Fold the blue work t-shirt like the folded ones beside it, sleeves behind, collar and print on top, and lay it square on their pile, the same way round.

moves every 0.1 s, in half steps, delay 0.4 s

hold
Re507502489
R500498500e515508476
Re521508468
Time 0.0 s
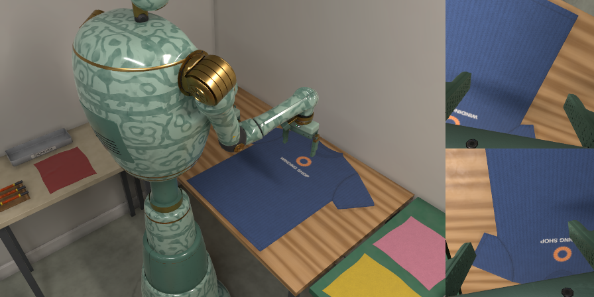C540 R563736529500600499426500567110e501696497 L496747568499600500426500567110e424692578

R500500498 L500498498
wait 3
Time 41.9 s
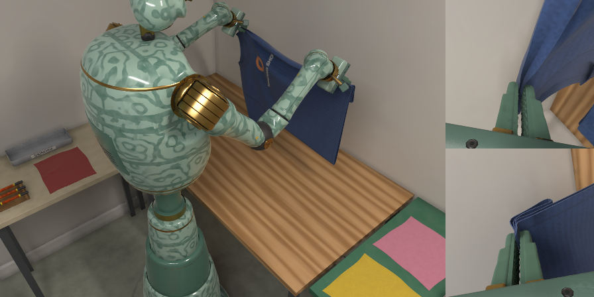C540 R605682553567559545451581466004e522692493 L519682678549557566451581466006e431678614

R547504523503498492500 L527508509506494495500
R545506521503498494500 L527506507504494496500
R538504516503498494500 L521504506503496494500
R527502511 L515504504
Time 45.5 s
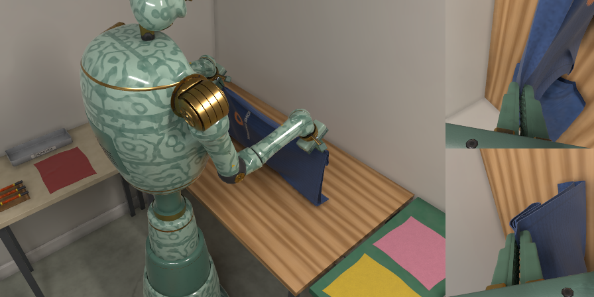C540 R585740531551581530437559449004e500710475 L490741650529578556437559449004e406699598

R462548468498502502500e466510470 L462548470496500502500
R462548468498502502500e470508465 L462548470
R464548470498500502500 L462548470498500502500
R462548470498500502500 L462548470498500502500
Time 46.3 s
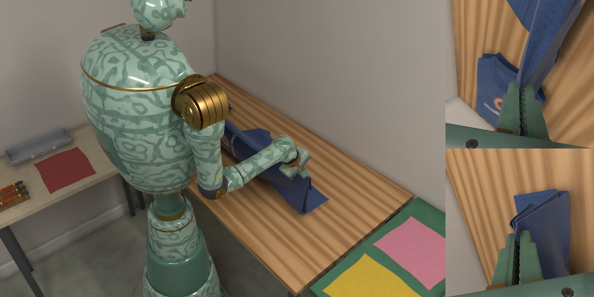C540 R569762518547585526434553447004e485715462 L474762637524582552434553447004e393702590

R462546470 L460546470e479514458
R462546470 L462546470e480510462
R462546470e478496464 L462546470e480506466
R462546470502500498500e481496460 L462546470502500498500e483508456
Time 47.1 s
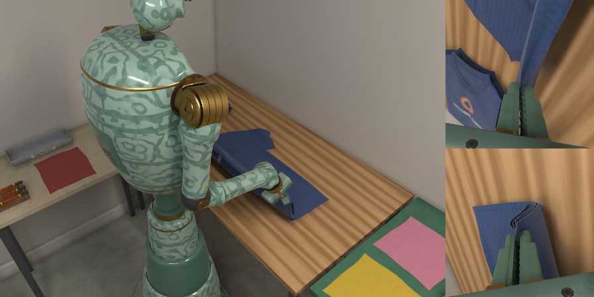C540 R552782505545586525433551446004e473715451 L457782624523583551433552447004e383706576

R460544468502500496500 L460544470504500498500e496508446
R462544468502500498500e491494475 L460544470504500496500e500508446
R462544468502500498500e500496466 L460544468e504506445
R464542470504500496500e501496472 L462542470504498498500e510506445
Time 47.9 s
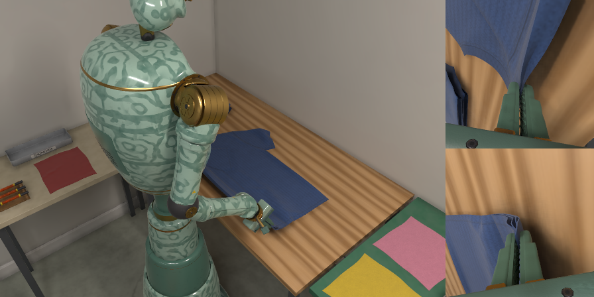C540 R536802491549583528435556448004e464712441 L441802611526580554435556448004e381710554

hold
R500500500
hold
hold
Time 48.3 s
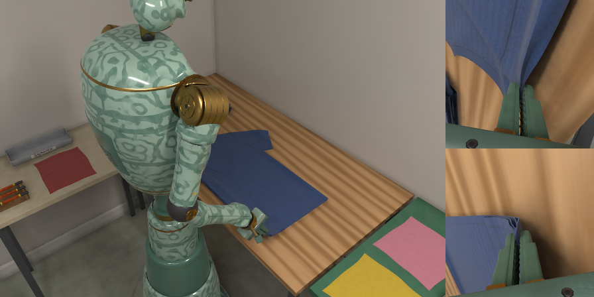C540 R532806488550581529436558449004e464712438 L437807607527579555436558449004e383711547

L500500502
L500500504
R502500502
hold
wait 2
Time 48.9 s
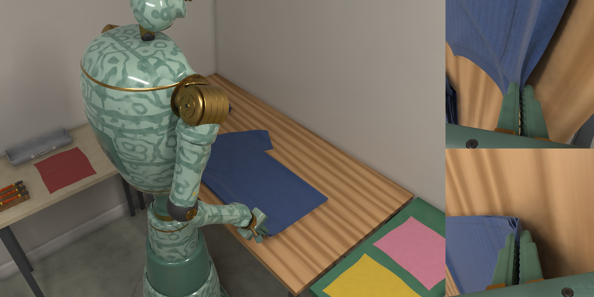C540 R532806488550581529436558449004e464712438 L437807607527579555436558449004e383711547

R496502496 L496500496
R491504495 L491502493
R487508491 L487506489
R485510488500498500500e501496488 L482508486
R482510486e502496484 L480508484
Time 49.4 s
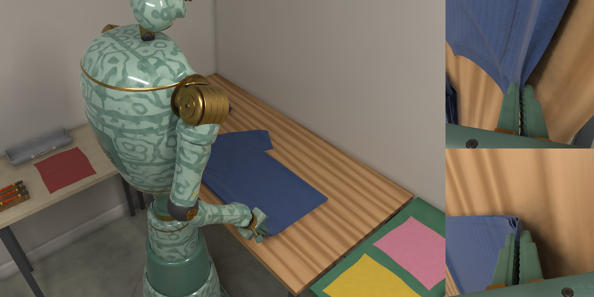C540 R532806489550581529436558449004e464712439 L437807608527579555436558449004e383711547

R482508486 L480508484
R487506487 L485506488e502500482
R491502491 L489504493e504500481
R494500497 Le503500490
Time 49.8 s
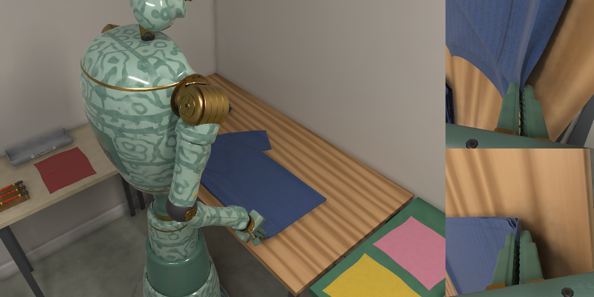C540 R529808486550581529437558448004e464712438 L434808605527579555436558449004e382711545

R498500498 L498500498
hold
hold
hold
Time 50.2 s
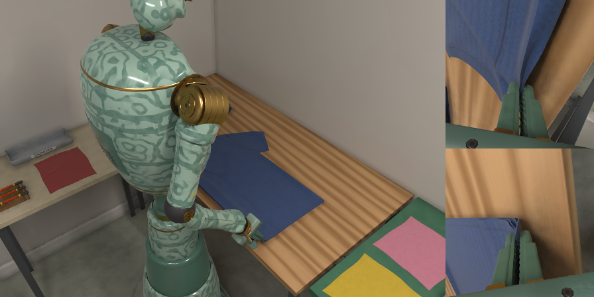C540 R526809484550581529436558449004e463711436 L431809603527579555436558449004e383710541

R500500500500500500514 L500500500498500500514
hold
L500498502500500500500
L500498500
hold
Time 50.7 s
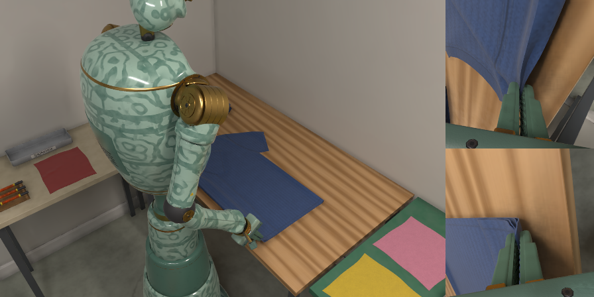C540 R526809484550581529437558449004e462711436 L431809603527579555436558449004e383710541

R500498500e507498491
R496494496500502502503 L498494498500500500503
R487484489 L489484489
R480474482498500500504 L478474484500500500504
R480466484498500500500 L478464484498500502500
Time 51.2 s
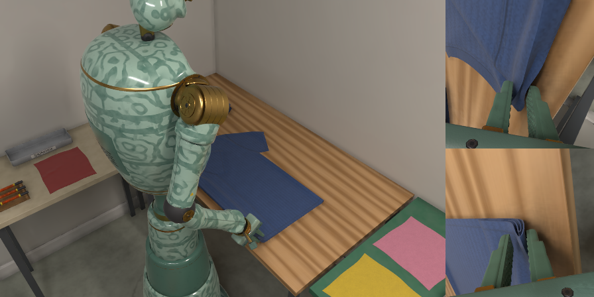C540 R526809484550581529436558449018e462711436 L431809603527579555436558449018e382710541

R487460489498500502504 L485460490498500504503
R493456495498500504500 L491458495496500504500
R498456498497498506503 L498456496496500504503
R500458500497498506500 L502458500496500504500
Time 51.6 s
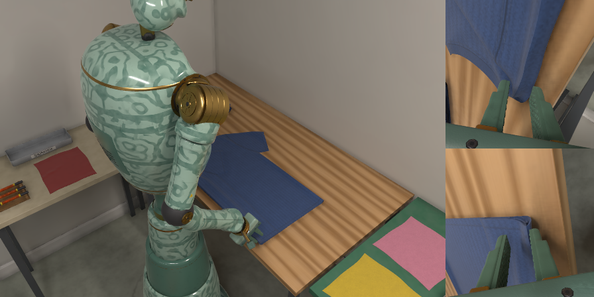C540 R524806482550582528436557449024e461709431 L429806601527579555436557449025e378708539

R504458504499498506503 L504458504496500504503
R507458507499498506500 L507458507496500504500e478488521
R511460511499498506503 L511458511496500504503
R518460514499500506500 L516460514496500504500
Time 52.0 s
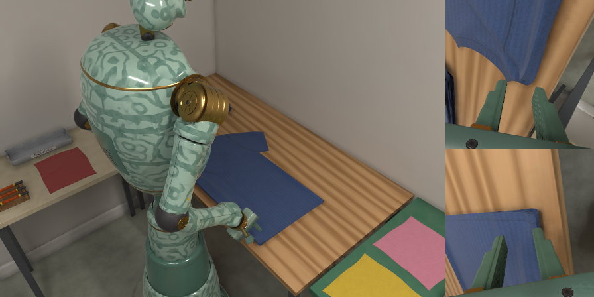C540 R522797480547584527434554448031e459705423 L427797599525581553434554447031e369703540

R520462516499500506500 L518464514496500504500
R516470514498498504500 L517470512496500504500
R511480509498498502500 L513480511
R507490505 L507490507
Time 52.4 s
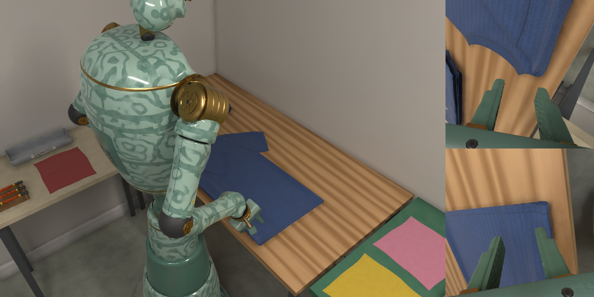C540 R523788481543586526432550446037e463703417 L428788600522584550433550446037e365701543

hold
L500498500
hold
B501500498
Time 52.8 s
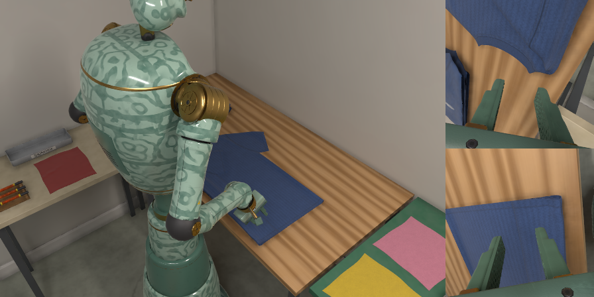C540 R526781484540588525431547445037e468704416 L431781603519585548431547445037e365701545

B503501487
B507503469
B512505454
B514505446
B513505446
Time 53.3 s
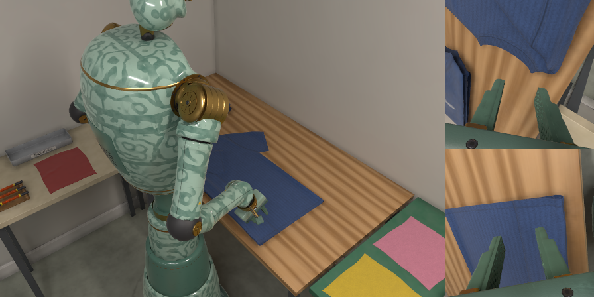C540 R527781484540588525431547445037e468704416 L432781603520585548431547445037e365701546

B511504456
B507503473
hold
hold
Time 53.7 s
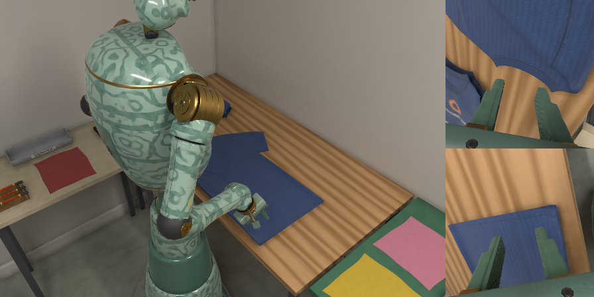C540 R527781478543588520425547454037e460704417 L447781608525585546425547454037e374701559

hold
hold
hold
R511486511500498500500 L509486505498500500503
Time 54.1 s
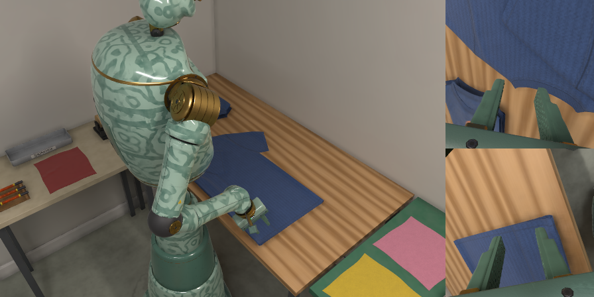C540 R527781474544588516421547461037e455704419 L459781610529585543421547460037e381701567

R525470521500496502503 L517468510498498500504
R538456534500494504500 L530452515496496500500
R549446543500492504500 L540442520494496499500e516510520
R553440546500492504500 L547436523494496499500e525512525
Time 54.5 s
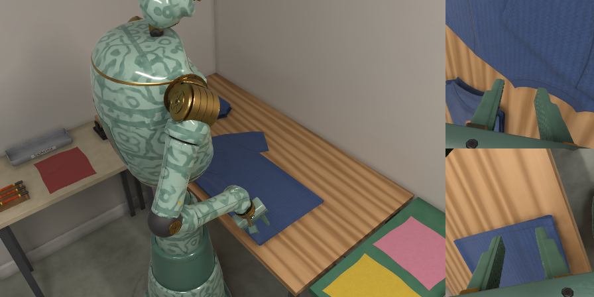C540 R527781474544588516421547461037e455704419 L459781610529585543421547460037e381701567

R554440548500492504500 L547436525494496501503
R553440546500492504500 L547438525494496501500
R553442546500492504500 L549440525494496499500
R549444547502492504500 L553440524494496499500e557524522
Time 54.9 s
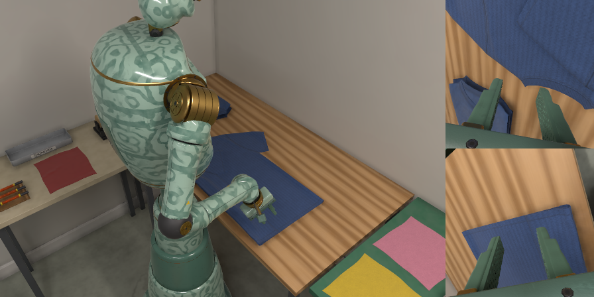C540 R534772480542589518422546457040e463707419 L465771613529586541422546457041e383702570

R549444547500492504500 L553442526492496501503e565524525
R551446545498492504500e569506543 L553442528492496501500e575522522
R551448545499494506500e555508560 L555444526492496501500e581520521
R547448545497494508500e554506572 L557446526490498503500
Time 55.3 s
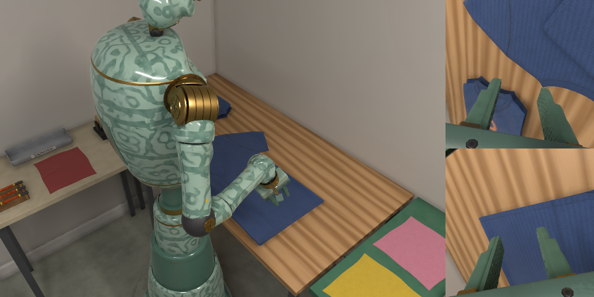C540 R546760490538590521423544453040e479710424 L475758618528588538424544453044e391706574

R547448547495496509500e561498578 L559448528489498505500
R547450547493496511500e565490579 L562448529489498507500
R547450547491496511500e565484579 L564448531489498507500
R545452545491498511500e563476578 L566450529489498507500
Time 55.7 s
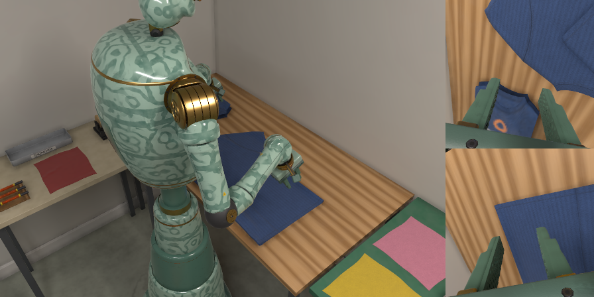C540 R557748500534591522425541449040e493711433 L487746624526590534425541448047e407711579

R543452545493498511500e559470578 L566450529489498505500
R543454545493496511500e555464576 L566452531489498505500
R543454545493496511500e560454568 L570454530489498505500
R541456546493496511500 L572454532489498505500
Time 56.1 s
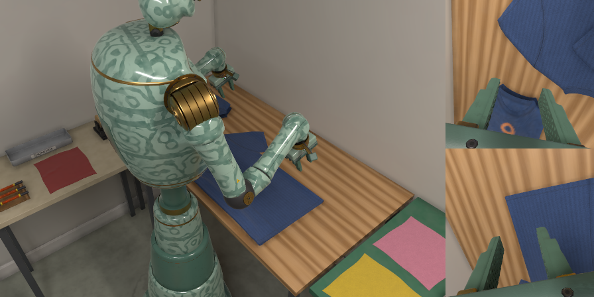C540 R567738511526595519424532444040e507709450 L500735630522594526424533444047e430712584

R539458542493496509500 L570456530491498505500
R532464535493498507500 L557464524492500505500
R523474526494500505500 L540474518494500503500
R509486513 L519486510
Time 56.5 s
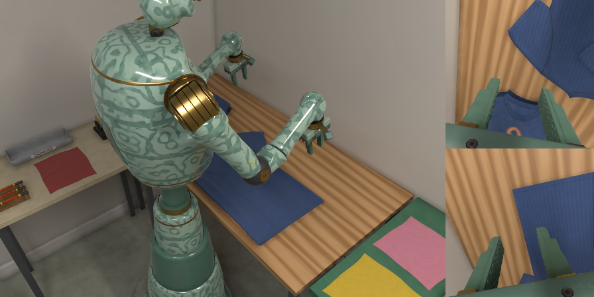C540 R576728521517598514423522441040e520701466 L515724637517597517423524440047e453705590

L504494504
R498498498502500500500
hold
hold
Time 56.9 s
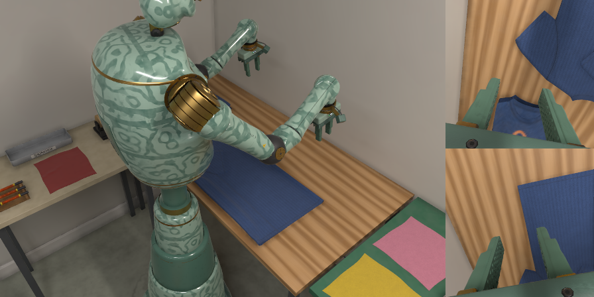C540 R584721529511599508423514438040e529690476 L528717643513599511423517438047e468693596

R500500500
L500500498
L500500498
L500500498
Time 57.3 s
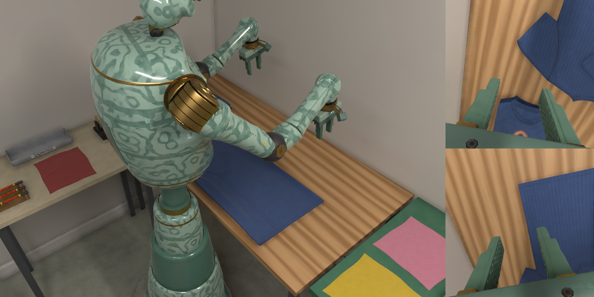C540 R584720529511599509423514438040e530690476 L528716643514598511423517438047e469692597

hold
hold
R500502500 L500502500
R500508500e502506500 L500508500e507506491
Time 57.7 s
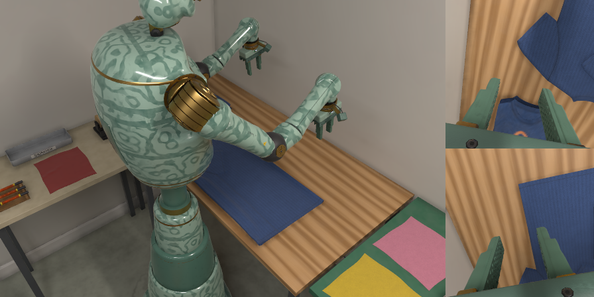C540 R584720529511599509423514438040e530690476 L528717643514598511423517438047e469692597

R498516500e504516498 L498516498e516516482
R500524498e504526498 L500524498e518526480
R500530498e502534500 L500530498e520532480
R500538500e500540502 L500538500e518536480
R498548500e498544502 L498548500e516540480
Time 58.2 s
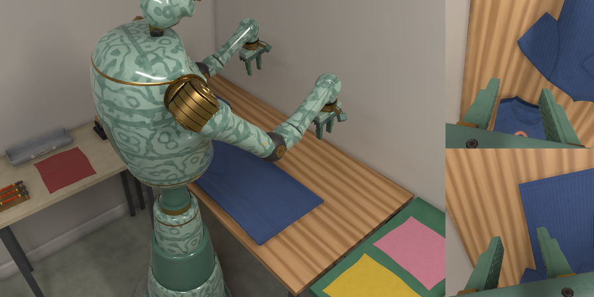C540 R584721529511599509423514438040e530690476 L528717643514598511423517438047e469693596

R498550500e498544502 L498550500e512540483
R500544500e498542502 L500546500e511538487
R500536498e502540502 L500536498e513536489
R500536498e504540500 L500534498e513536489
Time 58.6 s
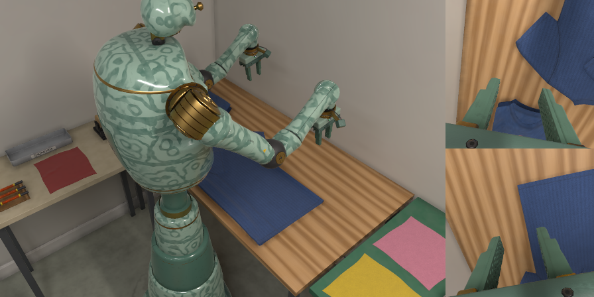C540 R584728529511599509423514438040e530697476 L528724643514598511423517438047e473700592

R500540500e502540500 L500538500e513536489
R500538500e502540500 L500538500500500502500e513536491
R498540500e502542500 L498540500e513538489
R498540498e504542500 L498540500e511540489
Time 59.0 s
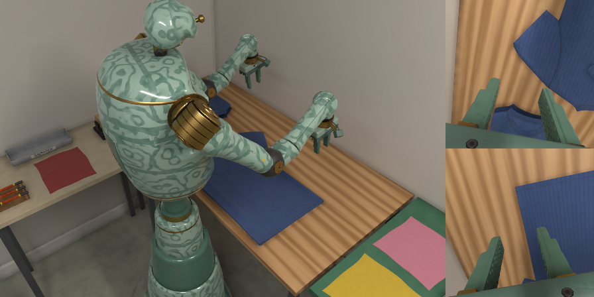C540 R584738529511599509423514438040e529707476 L528735643514598511423517438047e475708588

R498538498e504542500 L500538500e511538489
R500536500e506540499 L500536498e513538489
R500542500e504542500 L500542498e513540489
R500542500e504544500 L500542500e511540489
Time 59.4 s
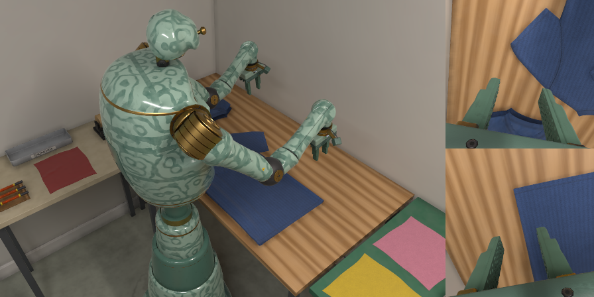C540 R584747529511599509423514438040e530716476 L528743643513599510423517438047e478716586

R498538500e506542499 L500538500e513538491
R498540500e504542500 L498540500e513538489
R500540498e504542500 L498540500e513538489
R500538498e506542499 L500538498e513538491
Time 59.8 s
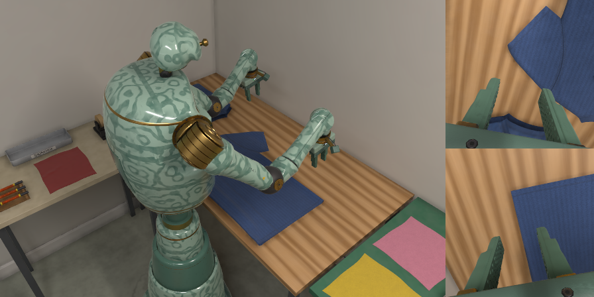C540 R584755529511599509423514438040e531725476 L528752643513599511423517438047e481724584

R500540500e506544499 L500538500e513538491
R498542500e506544499 L500540500e515538490
R498540500e506544499 L498542500e515538488
R500540500e506544499 L498540498e515538488
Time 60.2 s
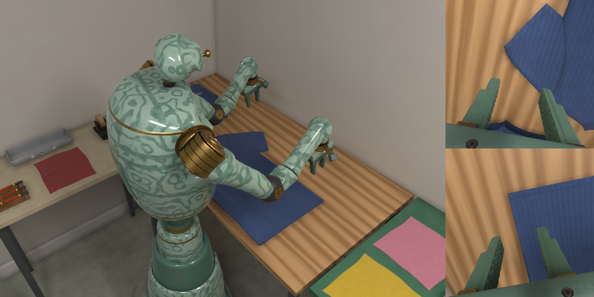C540 R584764529511599509423514438040e531735475 L528761643513599510423517438047e483733581

R500538498e508542499 L500536498e517536490
R498538498e508544497 L500538500e517536490
R498540500e508544499 L500540500e517536488
R500540500e508544499 L500540500e519534488
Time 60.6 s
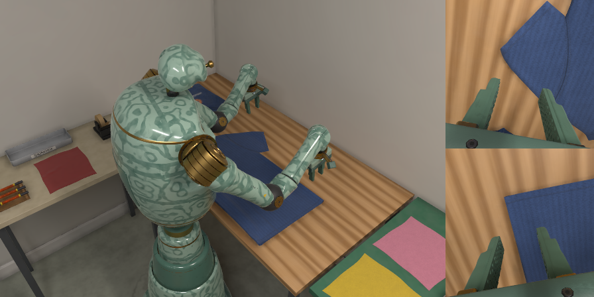C540 R584773529511599509423514438040e532744475 L528770643513599510423517438047e486741579

R500538500e508544499 L498540500e521532486
R500536500e510544497 L498538498e523530485
R500530498e515540494 L498528500e525526487
R500522498e517532494 L498520500e525518487
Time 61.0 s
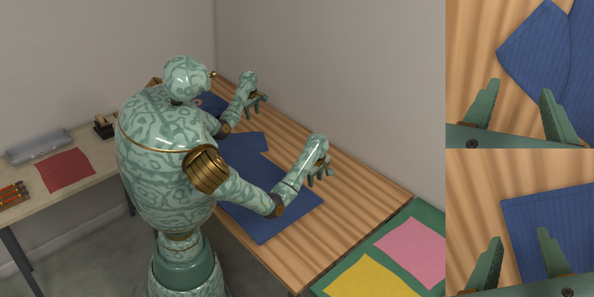C540 R584782529511599509423514438040e533754474 L529778643513599510423517438047e490749577

R498512500e510520497 L500512500e521504488
R498502500 Le513494491
L498500498
L498500498500500500500
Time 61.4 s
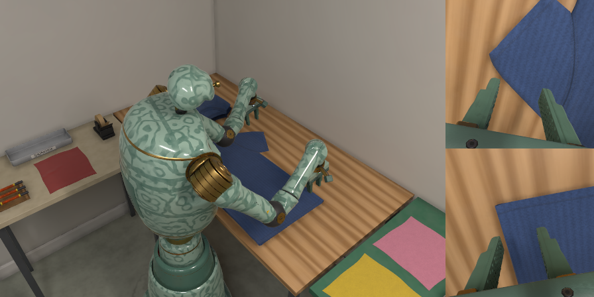C540 R584790529511599509423514438040e536764473 L528786643513599510423517438047e495755574

hold
hold
R502504502498498502500 L504504504
R507508505 L511510509498500502500
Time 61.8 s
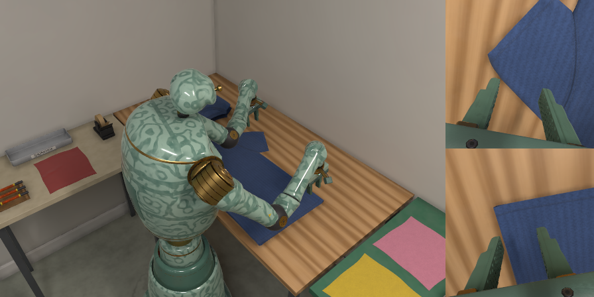C540 R584791529511599509423514438040e537766473 L528788643513599511423517438047e498755572

R511512509496500504500 L520516514496500504500
R513518511494500505500 L524520517495500507500
R515520510494500505500 L524522517495500507500
R515520508497500506500 L522524516495500507500
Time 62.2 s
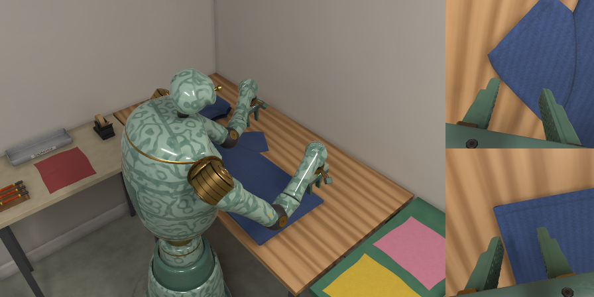C540 R584792529510599508423513438040e537766473 L529788643513599511423517438047e498755572

R513522507496500504500 L519526512495500507500
R511522507496500504500 L517526510495500507500
R509524505496500504500 L513526513495500507500
R509524505496500504500 L511528511494500505500
